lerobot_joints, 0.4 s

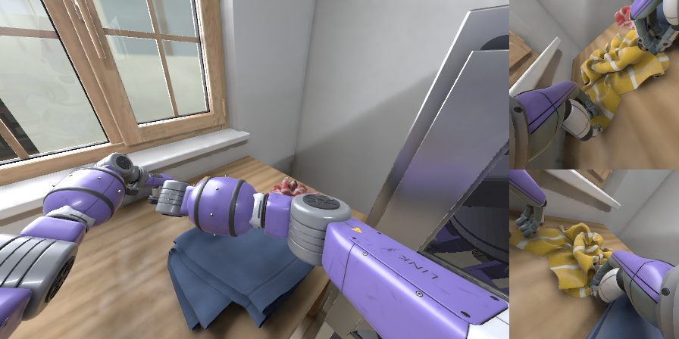R joints 104 -3 -84 67 30 -93 98, 617 75 816, 8 0 -100, 88 -47 8, 0, tips 15 49 120, 19 57 126, 4 54 124, -13 51 122. L joints 98 19 -28 33 61 -66 -57, 728 233 815, 9 5 -99, -67 74 -2, 18, tips 15 -32 124, 21 -63 125, 4 -65 125, -12 -65 122. Torso joints 346. Base. Head -9 31. Camera 197 -14 1249, 84 -13 -52, -15 -99 0
{"right_j1.pos": 104.1, "right_j2.pos": -2.9, "right_j3.pos": -84.3, "right_j4.pos": 67.3, "right_j5.pos": 29.7, "right_j6.pos": -92.8, "right_j7.pos": 97.8, "right_grip.pos": 0, "right_thumb_x.pos": 14.6, "right_thumb_y.pos": 48.6, "right_thumb_z.pos": 120.1, "right_index_x.pos": 19.0, "right_index_y.pos": 57.4, "right_index_z.pos": 125.5, "right_middle_x.pos": 4.2, "right_middle_y.pos": 54.1, "right_middle_z.pos": 124.0, "right_ring_x.pos": -12.5, "right_ring_y.pos": 50.9, "right_ring_z.pos": 121.9, "left_j1.pos": 97.8, "left_j2.pos": 19.3, "left_j3.pos": -27.8, "left_j4.pos": 32.8, "left_j5.pos": 60.7, "left_j6.pos": -66.5, "left_j7.pos": -56.9, "left_grip.pos": 18, "left_thumb_x.pos": 15.2, "left_thumb_y.pos": -31.7, "left_thumb_z.pos": 123.6, "left_index_x.pos": 21.0, "left_index_y.pos": -63.0, "left_index_z.pos": 124.5, "left_middle_x.pos": 3.9, "left_middle_y.pos": -65.3, "left_middle_z.pos": 125.0, "left_ring_x.pos": -12.4, "left_ring_y.pos": -64.7, "left_ring_z.pos": 121.9, "t1.pos": 346.3, "forward.pos": 0.0, "left.pos": 0.0, "turn_left.pos": 0.0, "pan.pos": -8.6, "tilt.pos": 31.5}

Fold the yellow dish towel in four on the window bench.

{"right_j1.pos": 103.9, "right_j2.pos": -3.1, "right_j3.pos": -84.4, "right_j4.pos": 66.9, "right_j5.pos": 29.7, "right_j6.pos": -92.4, "right_j7.pos": 97.7, "right_grip.pos": 0, "right_thumb_x.pos": 18.8, "right_thumb_y.pos": 64.6, "right_thumb_z.pos": 111.2, "right_index_x.pos": 20.1, "right_index_y.pos": 39.8, "right_index_z.pos": 118.3, "right_middle_x.pos": 4.8, "right_middle_y.pos": 47.5, "right_middle_z.pos": 120.8, "right_ring_x.pos": -12.5, "right_ring_y.pos": 50.8, "right_ring_z.pos": 121.9, "left_j1.pos": 97.3, "left_j2.pos": 19.7, "left_j3.pos": -27.6, "left_j4.pos": 33.2, "left_j5.pos": 60.8, "left_j6.pos": -66.5, "left_j7.pos": -57.1, "left_grip.pos": 3, "left_thumb_x.pos": 16.1, "left_thumb_y.pos": -45.9, "left_thumb_z.pos": 120.0, "left_index_x.pos": 20.9, "left_index_y.pos": -57.4, "left_index_z.pos": 123.1, "left_middle_x.pos": 4.1, "left_middle_y.pos": -61.6, "left_middle_z.pos": 124.0, "left_ring_x.pos": -12.4, "left_ring_y.pos": -60.7, "left_ring_z.pos": 121.9, "t1.pos": 346.1, "forward.pos": -0.1, "left.pos": 0.1, "turn_left.pos": 0.0, "pan.pos": -8.6, "tilt.pos": 31.5}
